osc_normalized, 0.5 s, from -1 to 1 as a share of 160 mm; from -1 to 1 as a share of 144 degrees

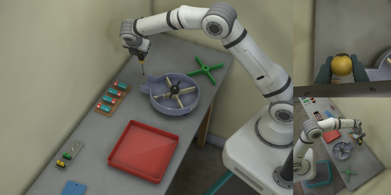R 696 121 170, 18 -42 -89, -92 -40 0, 32. Base. Camera -208 954 1268, 48 -46 -75, -69 -72 0

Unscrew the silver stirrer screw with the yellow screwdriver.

[0.004, -0.004, -0.014, 0.089, 0.036, -0.001, 1.00, 0.000, 0.000, 0.000]
